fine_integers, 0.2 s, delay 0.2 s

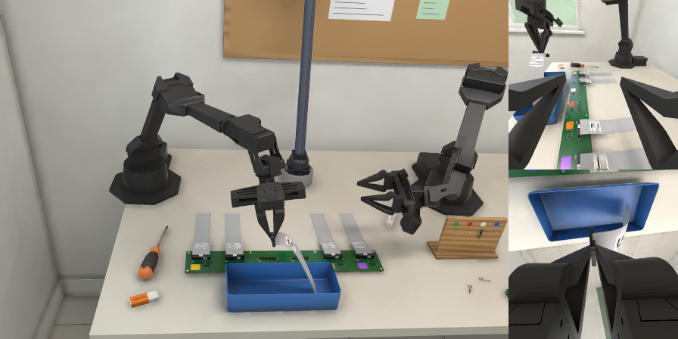R 500 -119 180, 22 16 -96, -7 99 15, 5. L 347 108 193, -8 -99 -10, -100 8 -2, 66. Camera 1265 -206 795, -86 5 -51, 2 100 6
49982,-11859,17986,-796,29002,2335,491,34655,10842,19322,12105,-13425,11176,6600

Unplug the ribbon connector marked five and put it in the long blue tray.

50379,-15636,12494,-859,30496,95,0,34647,10863,19310,12118,-13421,11170,6600
